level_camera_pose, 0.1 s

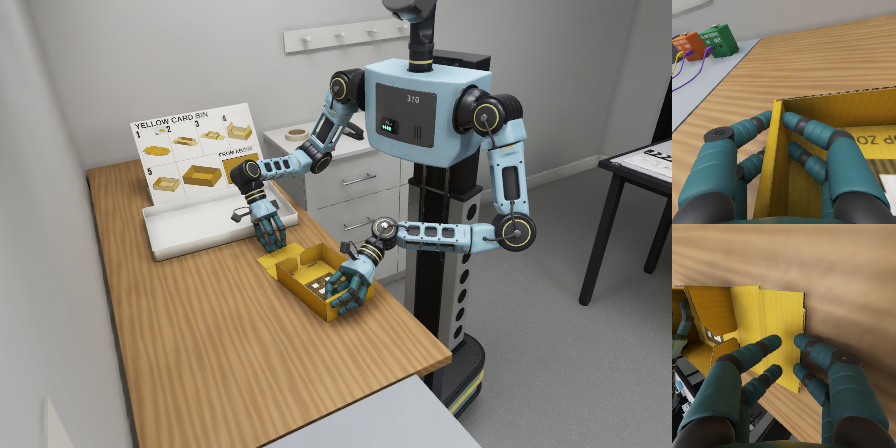R -201 724 1142, 36 81 -46, -51 58 64, 12, tips 19 -10 131, 19 18 134, -19 18 133, -19 -10 131. L -33 718 861, -58 44 -68, -66 23 71, 4, tips 19 5 127, 19 -15 131, -19 -9 129, -19 10 128. Base. Camera 753, -2 50 86, 100 4 0
R450681535536581454449558564012t500500500i500500500m500500500r500500500 L492679465442544432434523571004t500500500i500500500m500500500r500500500 B500500500

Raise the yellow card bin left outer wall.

R451678534537581454449559563000i500489497m500489497 L491680465441542431433524571000t500493497i500531481m501521488r501474484
